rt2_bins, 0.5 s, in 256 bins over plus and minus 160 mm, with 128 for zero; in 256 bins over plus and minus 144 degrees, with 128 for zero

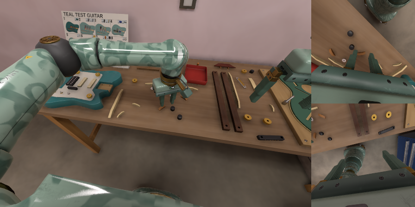R 393 -265 1120, 0 0 -100, 0 -100 0, 110. L 464 21 964, 0 1 -100, -46 89 1, 34. Base. Head 10 52. Camera 143 13 1359, 61 11 -79, 17 -98 0

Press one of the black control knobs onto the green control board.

0 128 128 128 128 128 128 0 127 79 101 128 128 128 177 128 128 128 128 128
